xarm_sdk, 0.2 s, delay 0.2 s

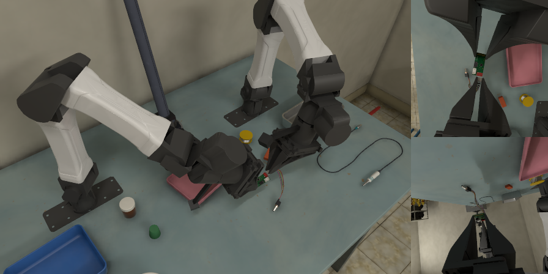R 333 27 103, 16 84 -52, -98 19 1, 21. L 337 86 123, -4 -31 -95, -99 17 -2, 9. Camera 640 -346 753, -55 42 -72, 61 79 0
right.set_servo_cartesian([332.6, 27.4, 103.0, 179.3, 58.5, -101.8])
right.set_gripper_position(236)
left.set_servo_cartesian([336.7, 85.6, 123.0, -179.0, -17.9, -99.9])
left.set_gripper_position(107)

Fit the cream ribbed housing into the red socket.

right.set_servo_cartesian([333.9, 28.2, 103.4, 179.8, 58.8, -101.4])
right.set_gripper_position(123)
left.set_servo_cartesian([338.0, 84.9, 123.6, -178.7, -18.0, -99.8])
left.set_gripper_position(70)
